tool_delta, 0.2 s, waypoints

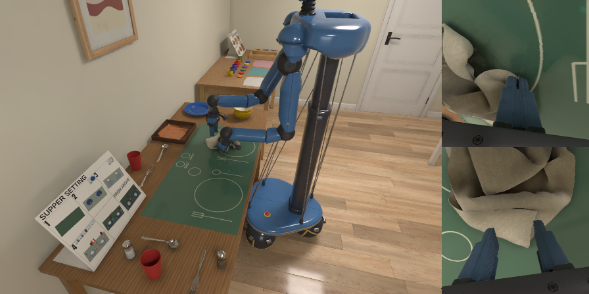R -50 882 1467, 0 100 0, -37 0 -93, 46. L 17 939 1355, -5 85 53, -66 37 -65, 2. Base. Camera 1719, 0 56 83, 100 1 0

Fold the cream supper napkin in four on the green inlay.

R497508510500499515500 L501501500504496501498 B500500500
